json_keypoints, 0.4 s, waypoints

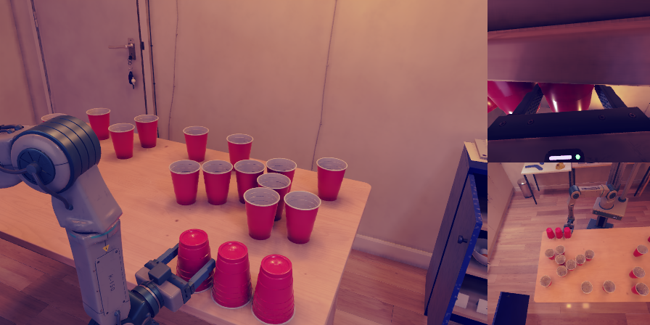R 523 -294 64, 97 19 15, -19 98 1, 85. Base. Camera 133 -866 620, 62 66 -43, 74 -67 3
{"arm": {"points": [406.1, -317.0, 46.2, 532.8, -345.5, 63.3, 512.4, -242.6, 63.9]}, "base": [0.0, 0.0, 0.000]}

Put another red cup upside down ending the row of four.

{"arm": {"points": [400.3, -305.4, 108.4, 524.3, -341.4, 130.4, 512.4, -238.0, 116.9]}, "base": [0.1, 0.0, 0.000]}
